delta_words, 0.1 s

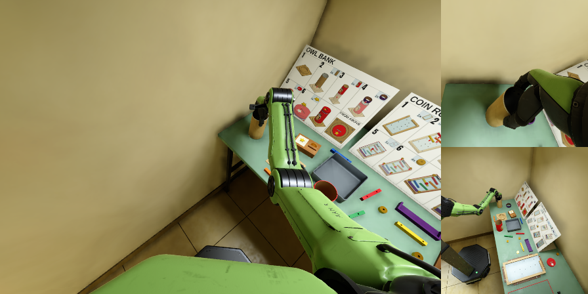R 170 600 562, 0 100 0, -2 0 100, 63, tips 15 9 124, 24 87 125, 6 87 125, -10 40 63. Base. Camera 722, 0 83 56, 100 0 0

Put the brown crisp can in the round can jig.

R up 15 tipaway 0 close 15t501520498i499489499m500489498r500500497 B500500500
